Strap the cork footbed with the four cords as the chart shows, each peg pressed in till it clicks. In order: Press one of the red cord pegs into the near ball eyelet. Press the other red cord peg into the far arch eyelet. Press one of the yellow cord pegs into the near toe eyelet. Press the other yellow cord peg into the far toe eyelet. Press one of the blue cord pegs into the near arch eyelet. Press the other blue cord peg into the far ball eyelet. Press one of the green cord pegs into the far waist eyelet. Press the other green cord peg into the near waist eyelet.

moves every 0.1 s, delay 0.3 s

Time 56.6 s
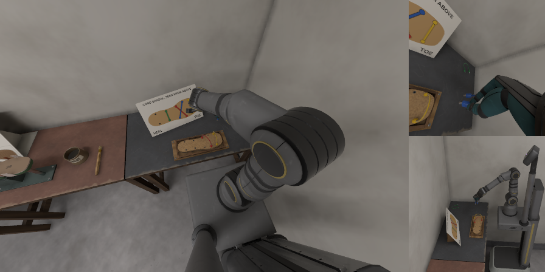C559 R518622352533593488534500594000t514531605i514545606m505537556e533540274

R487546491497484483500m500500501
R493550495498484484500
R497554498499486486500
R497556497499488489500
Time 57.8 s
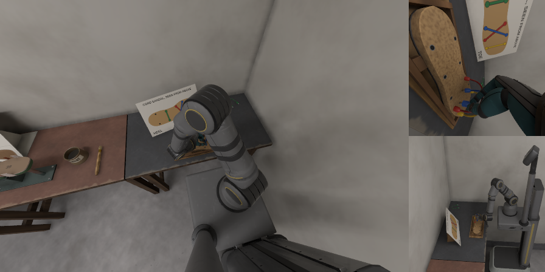C559 R503663338571571505494500600000t514531605i514545606m505537558e504556303

Rm500500498
hold
R499501500503500500500m500500498
R498503500505500500500
R498504501
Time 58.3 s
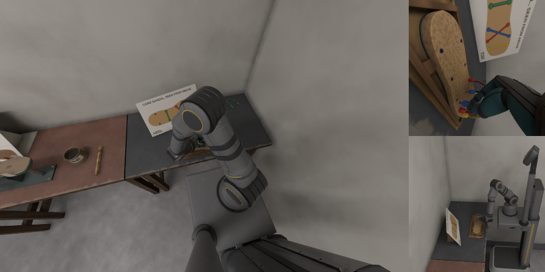C559 R502665338570571505493500600000t514531605i514545606m505537557e502557304

R500503501
R501503501501500500500
R501504500
R501504499
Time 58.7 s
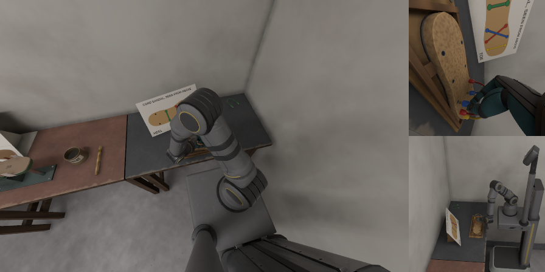C559 R501666338570571508494495600000t514531605i514545606m505537555e500558304

R502504499
R502504499
R502505499
R501507500m500500501
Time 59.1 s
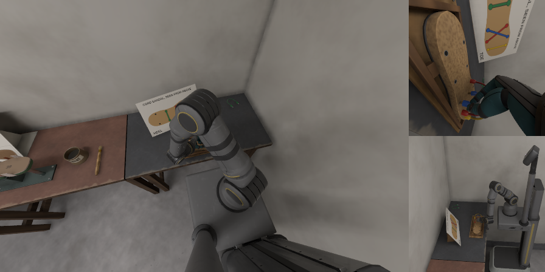C559 R501667338570571508494495600000t514531605i514545606m505537555e499560305

R501508500
R501510500
R501510500m500500501
R502510500m500500501
